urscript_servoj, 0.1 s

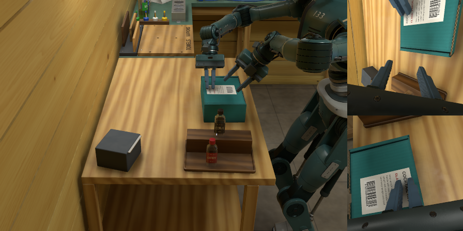R joints 68 31 -75 93 -90 64 -34, 477 -6 97, 0 57 -82, 100 0 0, 12. L joints 111 49 -115 140 -128 67 -3, 409 132 177, 60 -16 -79, -76 21 -62, 50. Torso joints 428. Base. Camera 628 1502 874, 0 -86 -52, -100 1 -1
servoj([1.1846, 0.5427, -1.3133, 1.6315, -1.5679, 1.1206, -0.5991]) # right
rq_move(228) # right
servoj([1.9351, 0.8595, -2.0015, 2.4519, -2.2293, 1.1773, -0.0607]) # left
rq_move(139) # left
set_torso([0.428])
set_base([0.000, 0.000, 0.0000])

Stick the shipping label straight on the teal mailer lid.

servoj([1.1767, 0.5391, -1.3177, 1.6247, -1.5733, 1.1137, -0.6032]) # right
rq_move(227) # right
servoj([2.0071, 1.0326, -2.0241, 2.4076, -2.0719, 1.0634, -0.3711]) # left
set_base([0.000, 0.000, 0.0001])
